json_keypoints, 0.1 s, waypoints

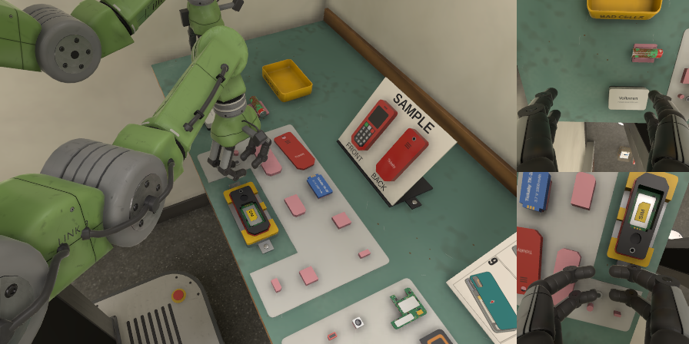R 389 93 25, 5 -17 -98, -96 -29 0, 16, tips 18 -17 130, 18 16 130, -18 16 130, -18 -16 130. L 419 365 105, 0 0 -100, 0 -100 0, 126, tips 18 74 147, 18 -74 147, -18 -74 147, -18 74 147. Base. Camera 234 -349 605, 24 57 -79, 91 -41 -1
{"right": {"points": [382.5, 114.1, 142.5, 406.3, 98.6, 24.5, 371.4, 88.1, 24.5], "thumb": [18.4, -16.8, 130.4], "index": [18.4, 15.7, 129.9], "middle": [-18.4, 15.6, 130.1], "ring": [-18.4, -15.5, 130.2]}, "left": {"points": [419.1, 365.5, 224.9, 418.8, 292.4, 104.9, 418.9, 438.5, 104.9], "thumb": [18.4, 74.0, 146.6], "index": [18.4, -74.1, 146.5], "middle": [-18.4, -74.1, 146.5], "ring": [-18.4, 74.1, 146.5]}, "base": [0.0, 0.0, 0.000]}

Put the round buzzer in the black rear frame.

{"right": {"points": [384.5, 132.7, 139.6, 408.4, 116.5, 21.9, 377.5, 105.5, 21.7], "thumb": [18.4, -14.8, 129.4], "index": [18.4, 11.7, 128.9], "middle": [-18.4, 11.6, 129.1], "ring": [-18.4, -11.5, 129.2]}, "left": {"points": [418.1, 364.7, 225.5, 417.9, 291.6, 105.6, 418.0, 437.7, 105.5]}, "base": [0.2, 0.2, 0.000]}
